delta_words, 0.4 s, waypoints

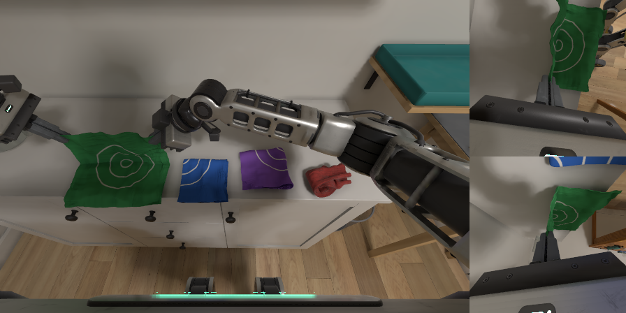R -202 368 319, -74 66 13, 11 31 -94, 2. L -433 366 323, 42 90 14, -2 16 -99, 2. Base. Head 0 54. Camera 1286, 0 81 58, 100 0 0

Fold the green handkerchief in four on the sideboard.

R left 1 up 3 near 28 tipaway 8 ccw 3 tipright 1 close 2 L left 2 up 4 near 29 tipaway 5 close 2 E503497
